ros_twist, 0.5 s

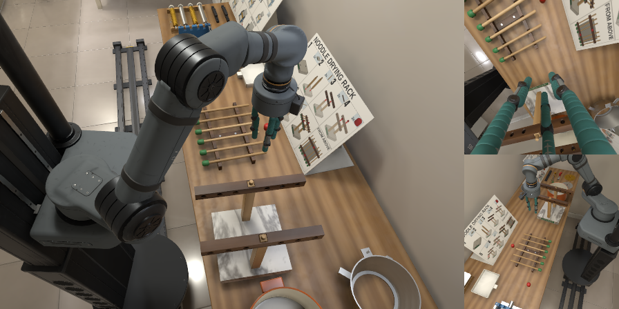R 477 207 234, -1 -1 -100, 84 54 -1, 45. Base. Camera 384 -323 900, 1 58 -82, 100 4 3

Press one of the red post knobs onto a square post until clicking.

twist: {linear: {x: 0.032, y: 0.195, z: -0.120}, angular: {x: 0.00, y: 0.00, z: -0.10}}
gripper: {position: 0.045}
cmd_vel: {linear: {x: 0.000, y: 0.000}, angular: {z: 0.000}}
